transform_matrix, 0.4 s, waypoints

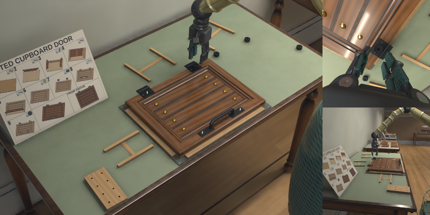R 874 -150 94, 0 0 -100, 95 30 0, 42. Base. Camera -283 962 1361, 56 -44 -70, -61 -79 1
matrix: -0.298 0.955 -0.003 0.874 0.955 0.298 0.004 -0.150 0.005 -0.002 -1.000 0.094; gripper: 0.042
base: 0.000 0.000 0.000

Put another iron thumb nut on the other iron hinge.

matrix: -0.850 0.527 -0.002 0.886 0.527 0.850 0.008 -0.191 0.006 0.006 -1.000 0.093
